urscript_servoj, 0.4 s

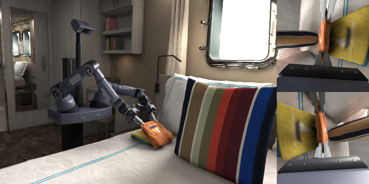R joints -30 66 -1 90 -151 30 65, 612 126 116, 77 35 -53, 56 3 83, 6. L joints 68 83 78 107 -133 37 -41, 607 253 115, 81 -27 -53, -56 -3 -83, 7. Torso joints 418. Base. Camera 1558 -845 548, -71 69 -15, 69 72 3
servoj([-0.5212, 1.1583, -0.0189, 1.5779, -2.6338, 0.5259, 1.1400]) # right
rq_move(241) # right
servoj([1.1927, 1.4433, 1.3637, 1.8657, -2.3181, 0.6421, -0.7238]) # left
rq_move(239) # left
set_torso([0.418])
set_base([0.000, 0.000, 0.0000])

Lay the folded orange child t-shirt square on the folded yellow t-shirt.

servoj([-0.4954, 1.2185, 0.0319, 1.6833, -2.7303, 0.7281, 1.2067]) # right
rq_move(255) # right
servoj([1.3096, 1.5580, 1.3314, 1.9698, -2.5185, 0.6332, -0.6894]) # left
rq_move(244) # left
set_base([0.000, 0.000, -0.0001])
